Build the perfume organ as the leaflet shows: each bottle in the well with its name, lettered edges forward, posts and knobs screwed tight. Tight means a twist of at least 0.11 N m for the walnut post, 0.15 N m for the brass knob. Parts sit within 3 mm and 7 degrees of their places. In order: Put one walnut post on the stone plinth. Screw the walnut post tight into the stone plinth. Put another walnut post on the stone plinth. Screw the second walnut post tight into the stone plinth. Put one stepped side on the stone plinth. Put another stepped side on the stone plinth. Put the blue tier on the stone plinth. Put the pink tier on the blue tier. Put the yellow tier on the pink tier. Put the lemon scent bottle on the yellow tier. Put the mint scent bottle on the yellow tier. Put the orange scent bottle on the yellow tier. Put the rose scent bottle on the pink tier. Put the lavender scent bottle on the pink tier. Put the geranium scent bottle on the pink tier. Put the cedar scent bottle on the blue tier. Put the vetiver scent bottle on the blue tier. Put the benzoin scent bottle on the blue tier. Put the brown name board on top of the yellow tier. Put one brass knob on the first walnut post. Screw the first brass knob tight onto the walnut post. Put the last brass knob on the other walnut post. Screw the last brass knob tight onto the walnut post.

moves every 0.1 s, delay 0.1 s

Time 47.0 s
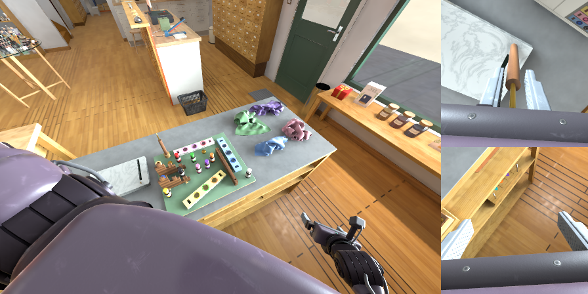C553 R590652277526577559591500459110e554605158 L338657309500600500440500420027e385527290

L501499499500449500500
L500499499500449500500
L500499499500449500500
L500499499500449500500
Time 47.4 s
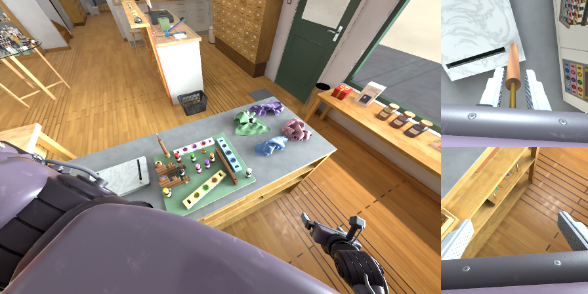C553 R590652277526577559591500459110e554605158 L338657309500600500515500401027e383527285

L501499500500449500500
L501499499500449500500
L500498499500449500500
L500498499500450500500
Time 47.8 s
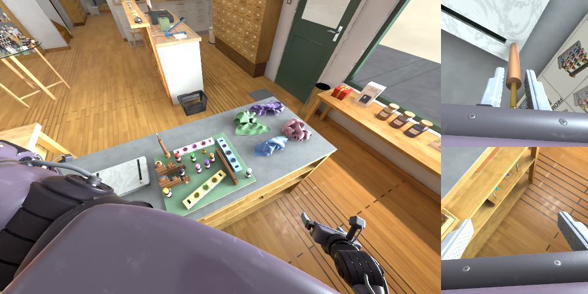C553 R590652277526577559591500459110e554605158 L338657309500600500581500441027e381528280

L501499499500449500500
L501500499500452500474
L501499499500471500500
L501499499500494500500
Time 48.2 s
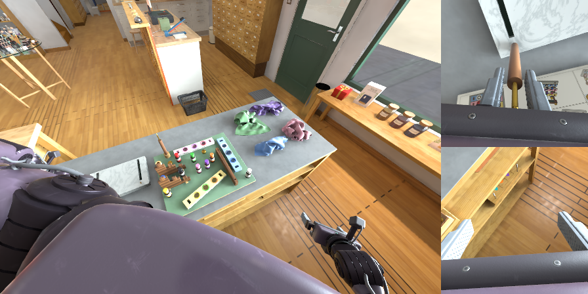C553 R590652277526577559591500459110e554605158 L338657309500600500600500509027e379530275

L501499499500520500500
L501499499500541500500
L501499499500550500500
L501499499500551500500
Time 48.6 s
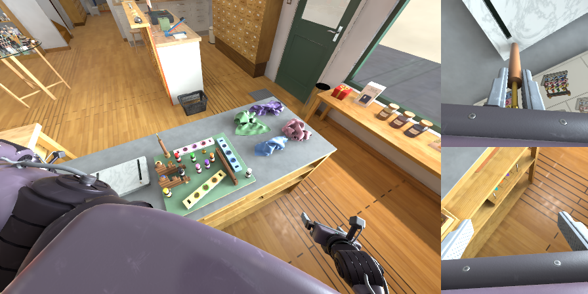C553 R590652277526577559591500459110e554605158 L338657309500600500596500471017e379529276

L501499499500551500500
L501499499500551500500
L501499499500551500500
L501499498500551500500
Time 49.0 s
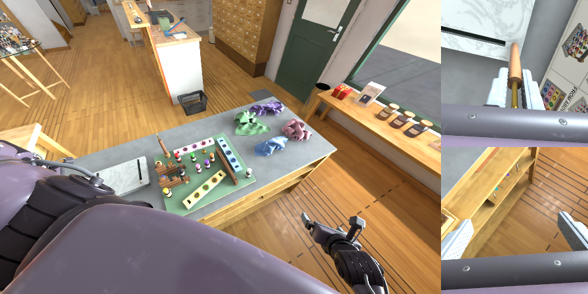C553 R590652277526577559591500459110e554605158 L338657309500600500547500412017e381528281

L501499498500552500500
L501499498500552500500
L501499498500551500500
L501499498500551500500
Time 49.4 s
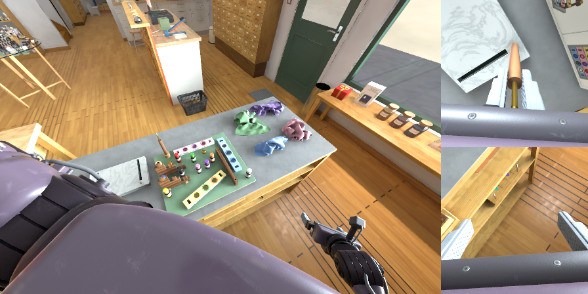C553 R590652277526577559591500459110e554605158 L338657309500600500470500405017e384527286

L501499497500551500500
L501499497500551500500
L501499497500551500500
L501499497500551500500
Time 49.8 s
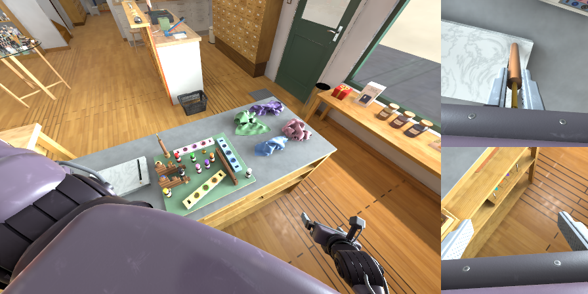C553 R590652277526577559591500459110e554605158 L338657309500600500411500454017e386527291

L500499498500552500500
L499499499500552500500
L500499500500552500500
L501499500501552500500
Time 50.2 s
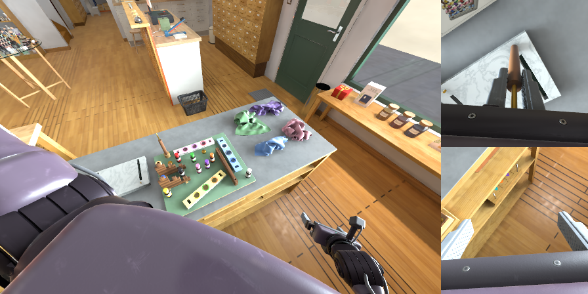C553 R590652277526577559591500459110e554605158 L338657309500600499405500530017e388529296

L501499499501552500500
L501499498500552500500
L501499498500552500500e507509513
L501499498500552500500
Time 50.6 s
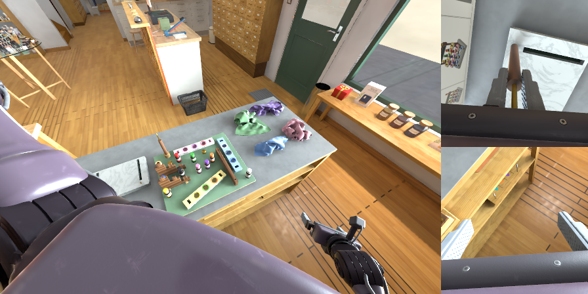C553 R590652277526577559591500459110e554605158 L338657309500600500454500589017e391531301

L501498498500552500500
L501498497500552500500
L501498497500552500500
L500499497500548500500
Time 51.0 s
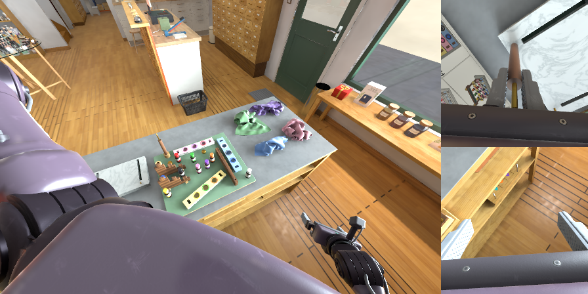C553 R590652277526577559591500459110e554605157 L338657309500600500531500595017e394534306

L500499497500530500500
hold
hold
hold
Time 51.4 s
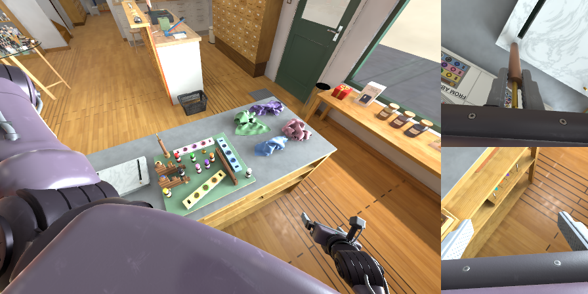C553 R590652277526577559591500459110e554605157 L338657309500600500563500578017e395537308

L499499498500500501513
hold
hold
L499499498500500500500
hold
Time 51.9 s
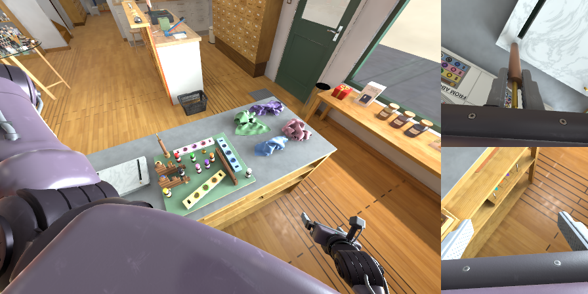C553 R590652277526577559591500459110e554605158 L338657309500600500563500578017e395537308

hold
hold
hold
L501492499
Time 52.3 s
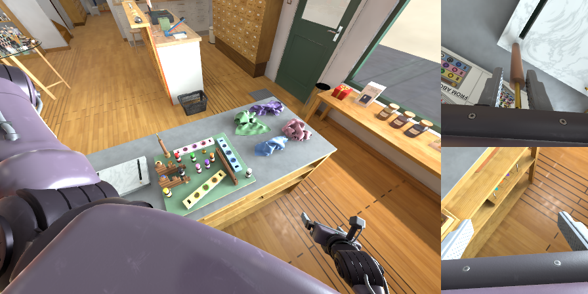C553 R590652277526577559591500459110e554605158 L338657309500600500563500578030e395537308

L501480499
L502472498500498500503
L504470496500495500500
L508476495500490500500
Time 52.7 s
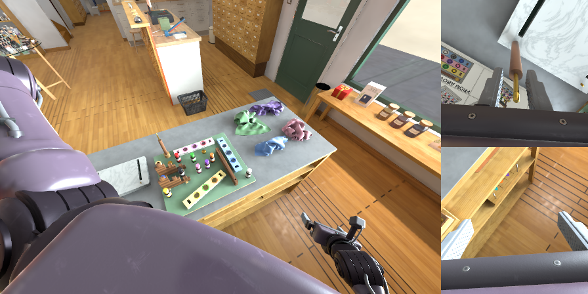C553 R590652277526577559591500459110e554605158 L338650309500600500562500578030e398533309

L514488496500482500500
L519498499500476500500
L523502505500473500500
L527501513500471500500
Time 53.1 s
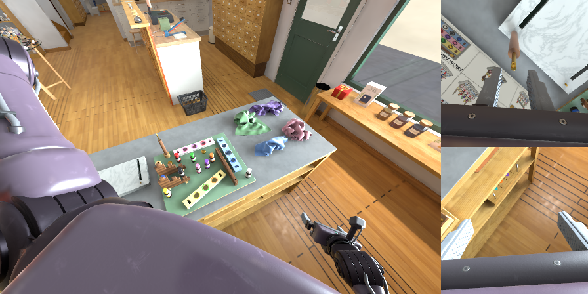C553 R590652277526577559591500459110e554605158 L342644308499600500545500589033e402526311

L529500520500470500500e514486504
L530498524500471500500
L531497526500471500500
L531495528500471500500
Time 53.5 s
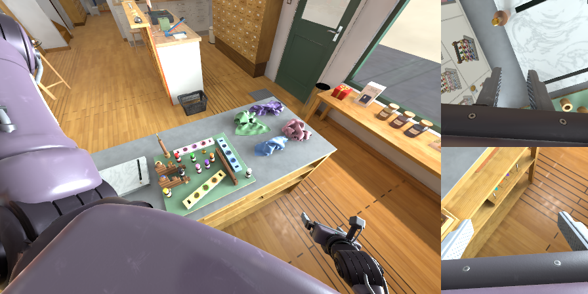C553 R590652277526577559591500459110e554605158 L356645316499600500496500600033e409519312

L531494529500471499500
L531493530500471499500
L530492531500471500500
L531492531500470500500e496486486
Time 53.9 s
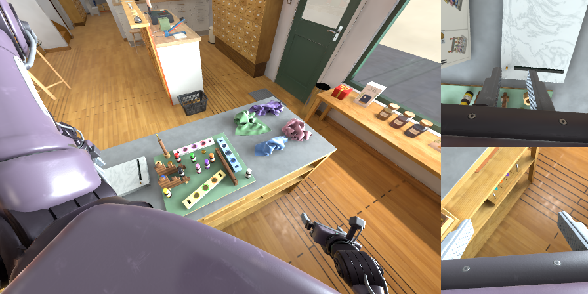C553 R590652277526577559591500459110e554605158 L369643330500600500453501588033e413512311

L531491531500470500500e484488478
L530490529500471500500e485494483
L528490529500471501500
L528492529500471501500
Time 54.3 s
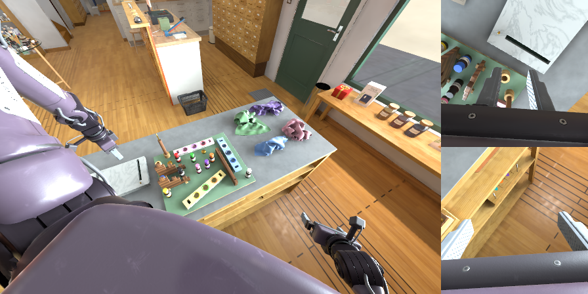C553 R590652277526577559591500459110e554604157 L383639344500600500419501558033e409507304

L527494529500471500500
L526496527500471500500
L524497526500471500500
L523499524501471500500
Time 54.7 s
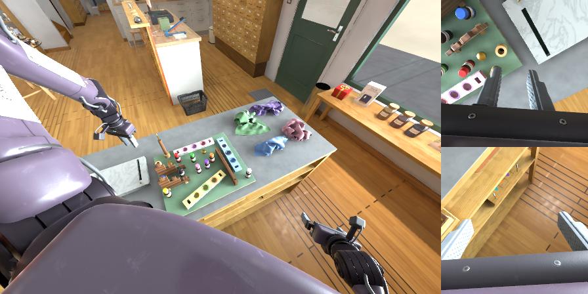C553 R590652277526577559591500459110e554605157 L394636357500600499401500517033e408509305

L523501524501470500500
L522503523500471500500
L521504523500471500500
L519504521500473500500
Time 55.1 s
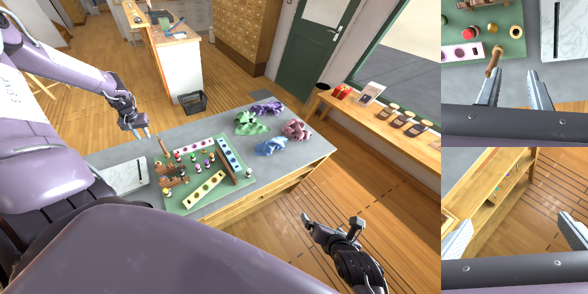C553 R590652277526577559591500459110e554604157 L403637367500600500403500477033e409515310

L516504518500477500500
L512504513500482500500
L508503508501487500500
L505501504501492500500
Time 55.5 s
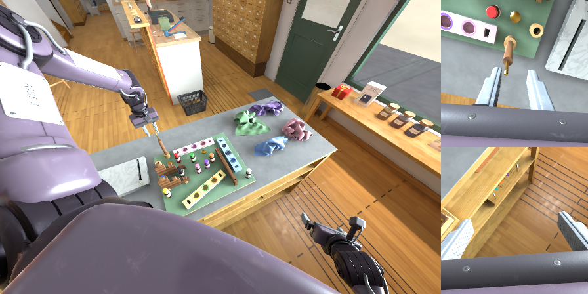C553 R590652277526577559591500459110e553604157 L411640377500600499420500440033e411522315

hold
hold
hold
L500508501
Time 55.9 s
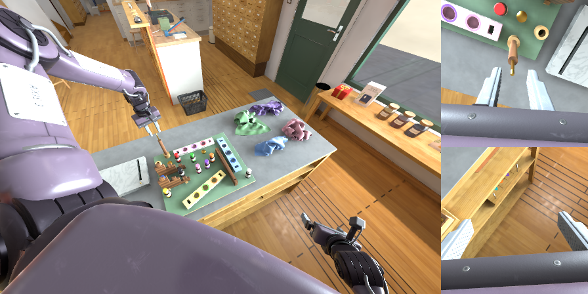C553 R590652277526577559591500459110e553604157 L412640378500600500425500434033e411523316

L500519503500501501500
L499527502
L500529501
L500529499501500500500
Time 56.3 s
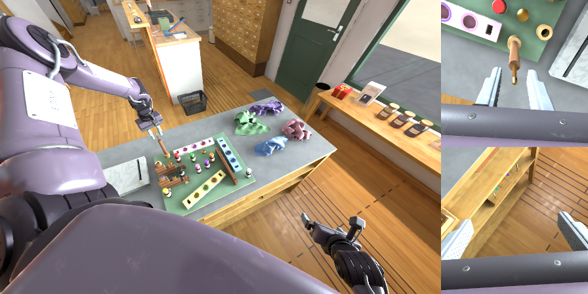C553 R590652277526577559591500459110e553604157 L412650380499600499424499435033e413528319

L500527498
L500520498e513511509
L500510498e524499511
Le518496507
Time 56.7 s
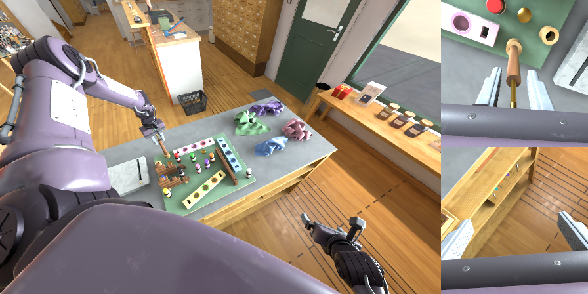C553 R590652277526577559591500459110e554604157 L412661380500600500424500435033e416535323

hold
hold
hold
hold
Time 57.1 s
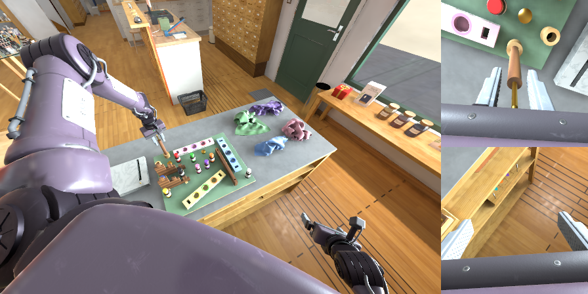C553 R590652277526577559591500459110e553604157 L412661380500600500424500435033e420534325

hold
L501498499500500500510
hold
hold
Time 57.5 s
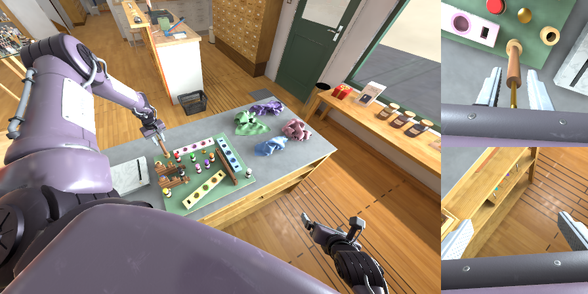C553 R590652277526577559591500459110e553604157 L412661380500600500424500435033e420534324

hold
hold
hold
L501494498
L501485497
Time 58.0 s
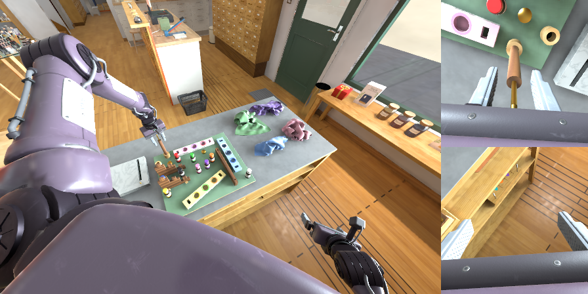C553 R590652277526577559591500459110e553604157 L412661380500600500424500435043e420534324

L501476497e494485493
L501471497e493482491
L501471496
L501471496
